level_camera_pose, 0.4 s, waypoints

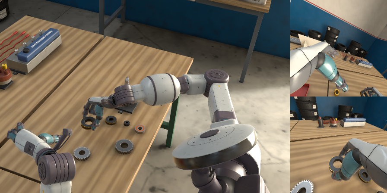R -175 1219 1313, -37 90 -25, -57 -1 82, 46, tips 22 11 153, 21 99 155, 8 56 79. L -286 899 892, 3 53 85, 98 15 -13, 119, tips 21 13 152, 30 -130 154, 6 -130 154. Camera 1293, 5 62 78, 100 -7 0
R456805578463590475443499582046t500500500i500500500m500500500 L429725473503553585598515487119t500500500i500500500m500500500

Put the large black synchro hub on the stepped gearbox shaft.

R463783587460590480455499589031t502539493i506464491
